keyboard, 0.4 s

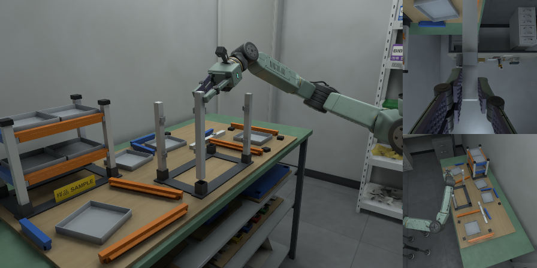R 3 151 792, -55 39 -74, 80 0 -60, 19. Base. Camera 461, 0 31 95, 100 1 0

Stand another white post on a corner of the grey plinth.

> f12 x10
